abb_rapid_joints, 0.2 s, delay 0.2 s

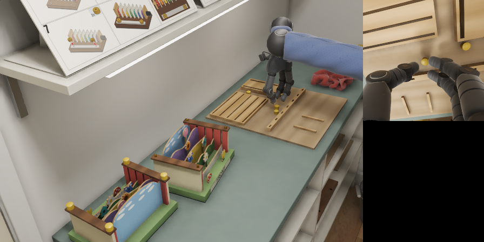R joints 15 34 47 61 59 -103 37, 423 -1007 882, 1 2 -100, -87 -48 -2, 17, tips 0 -20 176, 15 19 178, -15 19 179. Torso joints 944. Base. Camera 970 212 1595, -12 -84 -52, -98 19 -7
MoveAbsJ [15.0,34.0,47.5,61.1,59.2,-102.9,37.1], vmax, fine, tool0;
g_MoveTo 16.7;
Set_thumb [0.0,-20.2,176.4];
Set_index [15.2,18.9,178.0];
Set_middle [-15.2,19.2,178.5];
Set_torso [944.0];
Set_base [0.0,0.0,0.0];

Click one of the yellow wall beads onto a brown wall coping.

MoveAbsJ [15.2,33.6,47.7,60.7,59.2,-101.4,37.0], vmax, fine, tool0;
g_MoveTo 16.4;
Set_thumb [0.0,-19.9,176.3];
Set_index [15.2,18.5,178.0];
Set_middle [-15.2,18.7,178.2];
Set_base [-0.1,0.0,0.0];
